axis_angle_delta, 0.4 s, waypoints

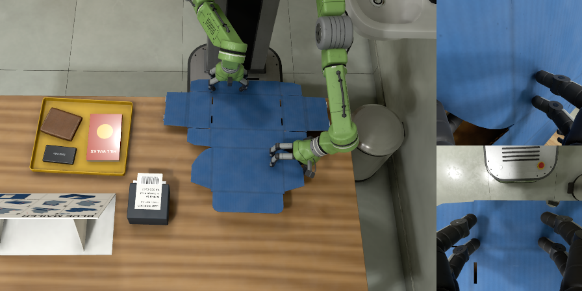R 341 -78 833, -13 0 -99, 1 100 0, 80, tips 18 -48 147, 18 48 147, -18 47 146, -18 -49 146. L 650 83 859, 4 -62 -79, -16 -78 60, 61, tips 18 38 138, 18 -39 139, -18 -38 138, -18 38 139. Base. Camera 1250 -186 2399, -40 4 -92, 1 100 4

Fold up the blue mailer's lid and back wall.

right position: 3.0 0.0 3.0; rotation: 0.36 0.91 0.20 0.3; gripper: 8.0; thumb: 0.0 0.0 0.0; index: 0.0 0.0 0.0; middle: 0.0 0.2 0.1; ring: 0.0 0.1 0.1
left position: 0.0 -0.2 -0.2; rotation: -0.01 0.72 0.69 0.1; gripper: 5.8; thumb: 0.0 0.0 0.0; index: 0.0 0.3 0.0; middle: 0.0 0.0 0.0; ring: 0.0 0.0 0.0
base: 0.0 0.0 0.0
